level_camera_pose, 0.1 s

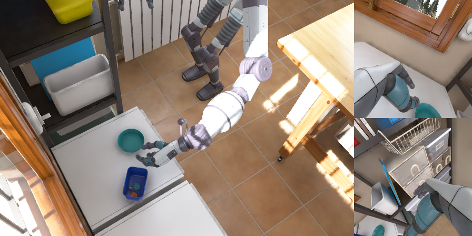R -115 1086 1194, 0 58 -81, -94 29 20, 119, tips 21 -14 152, 30 130 154, 6 130 155. L -62 1345 608, -77 55 33, 41 3 91, 14, tips 22 -34 153, 23 -82 155, 9 -54 93. Camera 1445, 5 86 50, 100 -6 0
R471772548500558419406529520119t500500500i500500500m500500500 L484836402423555533541503591014t500500500i500500500m500500500

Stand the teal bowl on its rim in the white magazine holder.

R471772548500559419406529520119 L487838410417537542547506588014
